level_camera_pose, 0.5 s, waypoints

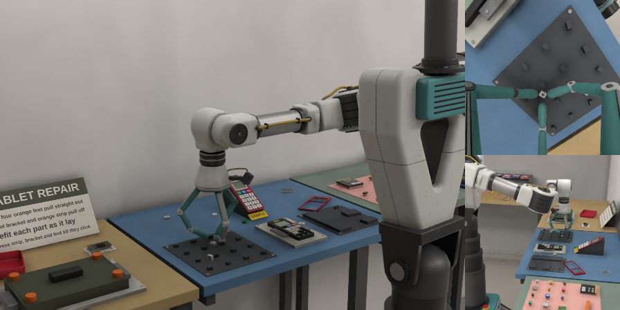R -49 611 1439, 0 100 0, -61 0 -80, 21, tips 0 -17 168, 15 9 168, -15 8 168. Base. Camera 608, 0 26 97, 100 1 0
R488653610500600500439500420021t500500500i500500500m500500500 B500500500

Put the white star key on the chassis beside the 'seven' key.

R487656609500600500439500421021t500499500
